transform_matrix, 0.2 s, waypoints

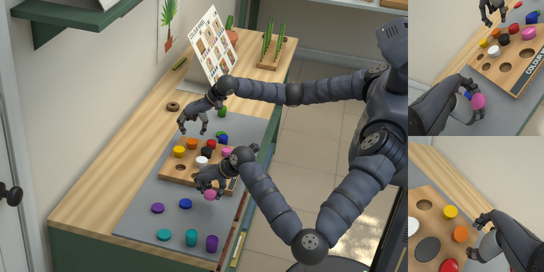R 680 -50 87, 1 0 -100, 98 18 1, 49, tips 15 15 124, 23 79 126, 6 79 125, -10 40 66, -21 39 59. L 533 233 63, 0 -1 -100, -94 35 0, 35, tips 15 -21 124, 24 -71 125, 6 -72 125, -10 -42 56, -22 -41 51. Base. Camera 277 1460 1111, 19 -81 -55, -96 -27 7
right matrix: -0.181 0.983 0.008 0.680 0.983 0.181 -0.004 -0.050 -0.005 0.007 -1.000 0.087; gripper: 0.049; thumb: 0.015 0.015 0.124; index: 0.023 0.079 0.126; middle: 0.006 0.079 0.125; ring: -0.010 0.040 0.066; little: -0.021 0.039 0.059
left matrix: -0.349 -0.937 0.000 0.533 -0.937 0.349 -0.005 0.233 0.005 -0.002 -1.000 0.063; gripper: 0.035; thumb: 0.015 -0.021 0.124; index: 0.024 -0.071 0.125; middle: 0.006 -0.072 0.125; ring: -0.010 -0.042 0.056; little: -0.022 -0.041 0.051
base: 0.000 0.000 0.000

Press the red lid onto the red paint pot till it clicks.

right matrix: -0.210 0.978 0.004 0.692 0.978 0.210 0.000 -0.102 -0.001 0.003 -1.000 0.091; ring: -0.010 0.041 0.066
left matrix: -0.356 -0.935 0.001 0.536 -0.935 0.356 -0.005 0.181 0.005 -0.002 -1.000 0.075; gripper: 0.021; thumb: 0.016 -0.035 0.121; index: 0.023 -0.064 0.124; middle: 0.006 -0.066 0.124; little: -0.021 -0.041 0.052
